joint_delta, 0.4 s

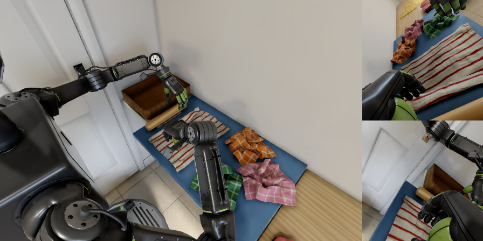R joints 44 37 -37 119 86 -80 -26, 381 -63 121, 2 18 -98, 5 98 18, 34, tips 15 22 125, 21 71 125, 4 72 125, -13 72 122, -28 74 109. L joints 69 33 -59 74 95 -78 -50, 555 133 94, 1 1 -100, -13 99 0, 62, tips 15 -8 124, 21 -85 125, 4 -85 125, -13 -85 122, -28 -88 109. Torso joints 365. Base. Camera 147 -406 669, 44 54 -72, 74 -67 -4

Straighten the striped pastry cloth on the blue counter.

R517561532508544458494501t500500500i500500500m500500500r500500500l500500500 L473566508582547475459499t500500500i500500500m500500500r500500500l500500500 T501 B501499497
